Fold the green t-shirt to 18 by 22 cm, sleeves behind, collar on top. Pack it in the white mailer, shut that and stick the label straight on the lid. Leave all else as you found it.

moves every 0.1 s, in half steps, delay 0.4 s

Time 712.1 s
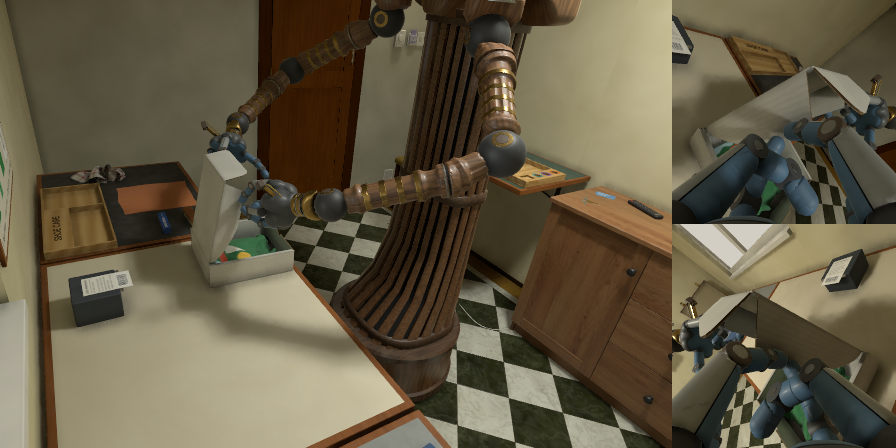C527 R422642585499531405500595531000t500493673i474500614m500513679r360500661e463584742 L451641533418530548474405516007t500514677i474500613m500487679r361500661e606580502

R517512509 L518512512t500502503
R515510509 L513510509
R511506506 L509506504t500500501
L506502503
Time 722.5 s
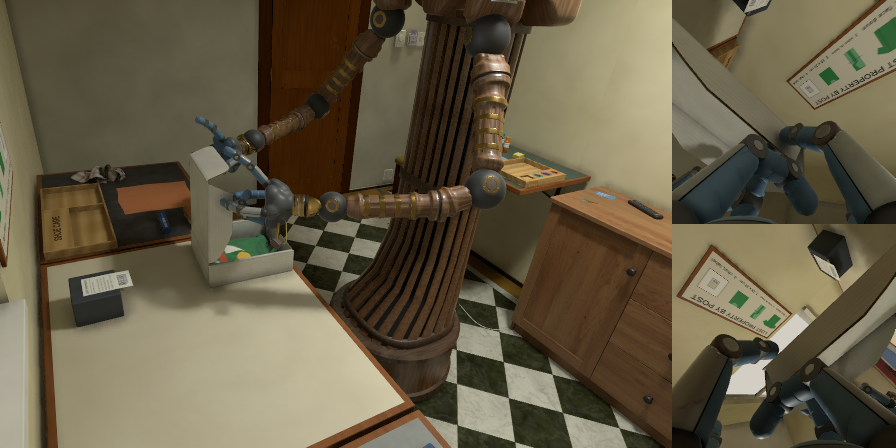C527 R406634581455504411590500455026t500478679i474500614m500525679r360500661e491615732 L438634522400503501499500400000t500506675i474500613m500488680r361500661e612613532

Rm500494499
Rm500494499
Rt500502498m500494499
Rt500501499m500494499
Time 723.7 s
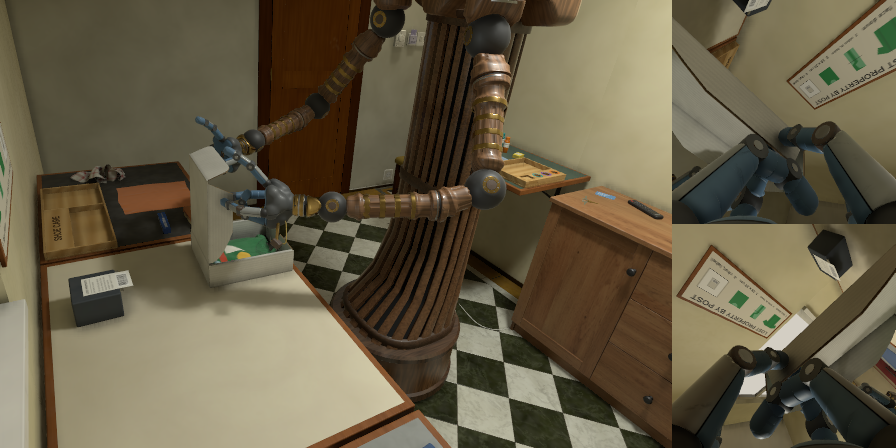C527 R406634581456504411590500455000t500495675i474500614m500513681r360500661e491615732 L438634522400503501499500400000t500505674i474500613m500488680r361500661e612613531

Rt500499502m500494496
Rt500499501m500492495
R502498502500504500500t500501500m500489494 L502498502500498500500
R504498501500508500500t500504497m500487493 L501498504500496500500
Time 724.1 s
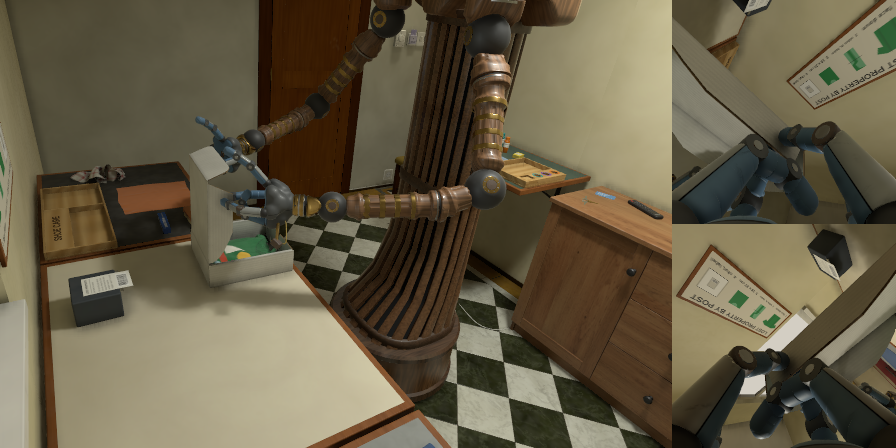C527 R406634581456504410590500456000t500496674i474500614m500513681r360500661e491615732 L438634522400503501499500400000t500505674i474500613m500488680r361500661e612613531

R506498499500510502500t500506495m500487493 L500498508500492500500
R508498500500514502500 L500498510500488500500
R509498498498516500500 L500498512500488500500
R511498496498518500500 L502498513500488500500
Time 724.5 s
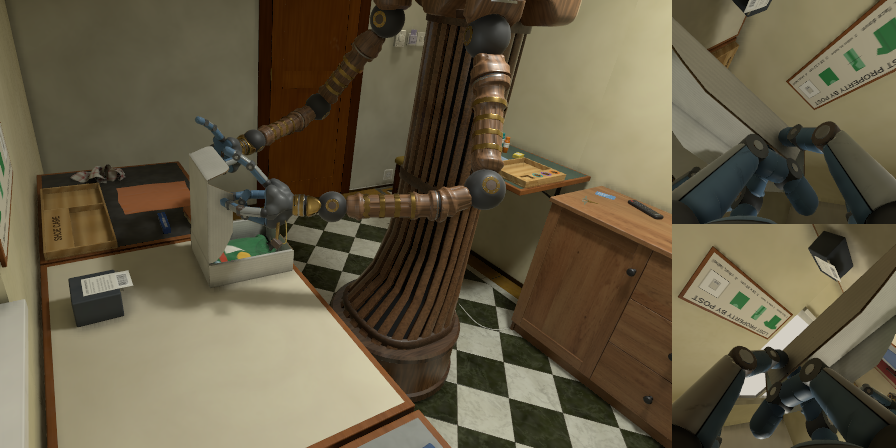C527 R406634581453504412588500453000t500493676i474500614m500512680r360500661e494617731 L438634522400504500500500400000t500505674i474500613m500488680r361500661e612614533

R511498494500518500500 L502498513500488500500
R511498494500516502500 L500498512500488500500
R514498492500516502500 L499498514500488500500
R514498490498518500500e581532430 L499498516500488500500
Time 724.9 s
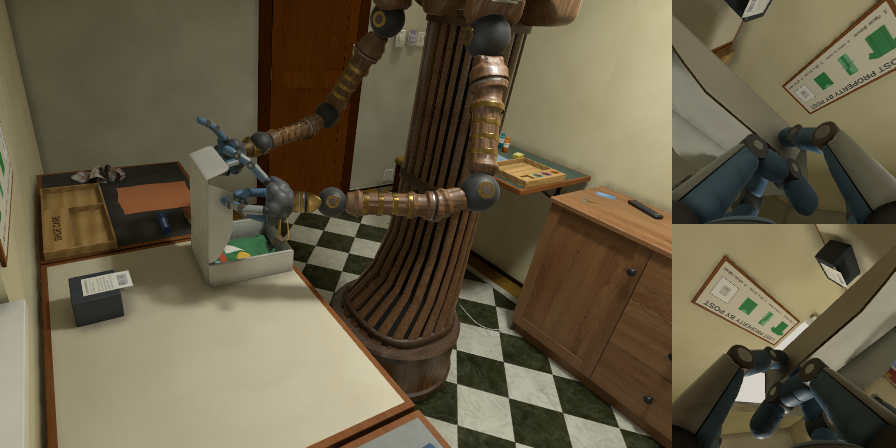C527 R407634580444503417583500444000t500493676i474500614m500511679r360500661e506625724 L438634524400504491509500400000t500504674i474500613m500488680r361500661e612621543

R517496487498518500500e582526420 L499500516500488502500
R519498485500516500500e578520423 L501500516500488502500
R518500489500514500500e563512439 L501500515500490500500
R517502495500510500500 L500500512500492500500
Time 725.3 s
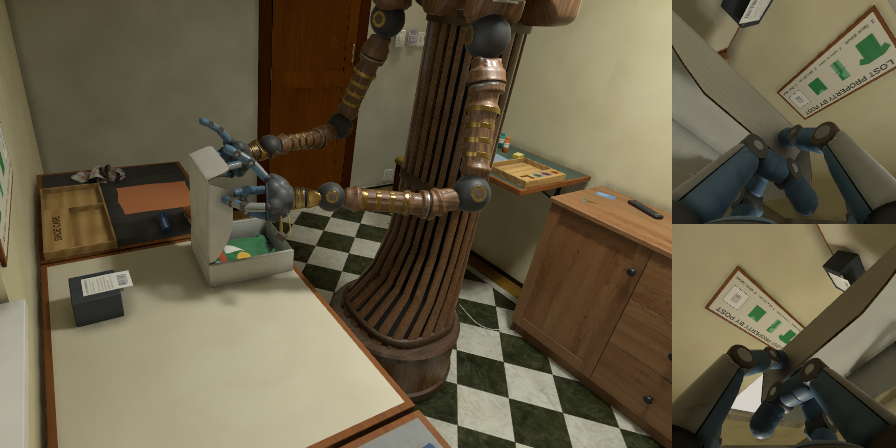C527 R408634579434503425575500434000t500493675i474500614m500511679r360500661e521632713 L438634526402504483517500401000t500504674i474500613m500488680r361500661e610628556

R514500501 L502500509
R511500504 L504500509
R513502507 L509502508
R515504507 L513502509
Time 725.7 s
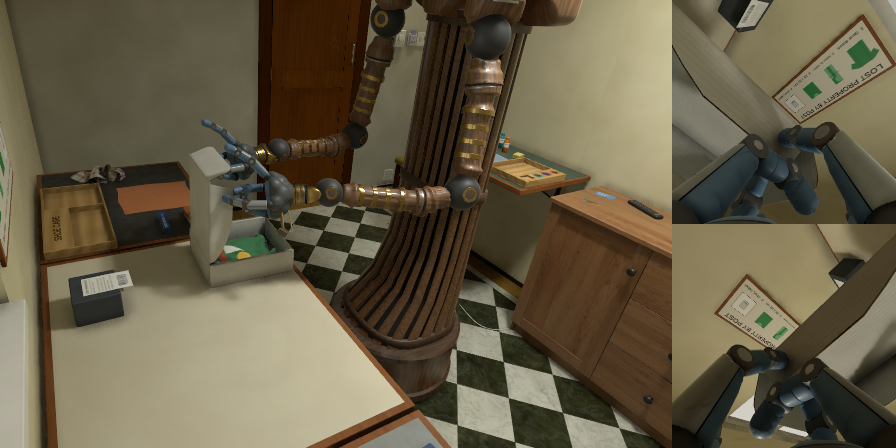C527 R411634576427504432568500427000t500494675i474500614m500511679r360500661e534635701 L438634528403504475525500403000t500503674i474500613m500487680r361500661e608632569

R517504507e537504478 L516504511
R519504510t500502500m501495497e548504471 L516504511
R522506510t500505499m501493496e545502476 L516506511
R522506512t500508497m502491495 L518506512
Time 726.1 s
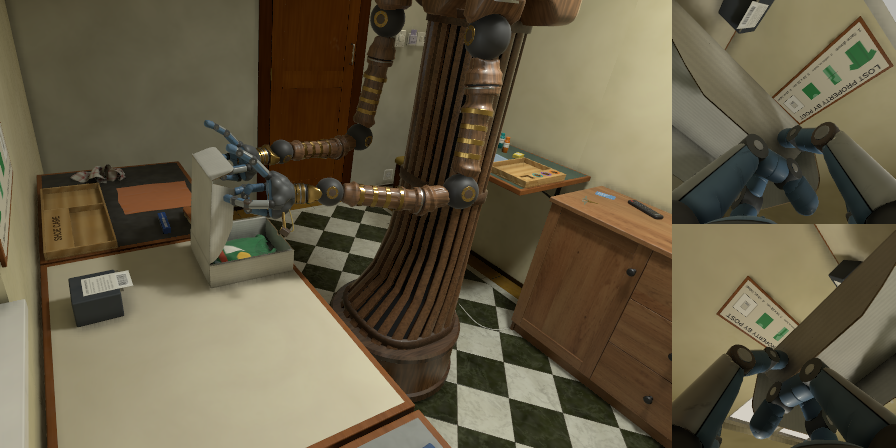C527 R413635577427503432568500426000t500494675i474500614m499511679r360500661e538635699 L439635530403504475525500403000t500503674i474500613m500487681r361500661e609632571

R520508512t500512494m502489494 L518508512
R520508512t500513492m502487493 L518508512
R520510510t500510493m502487493 L518508512
R520510510500502500500 L516508511
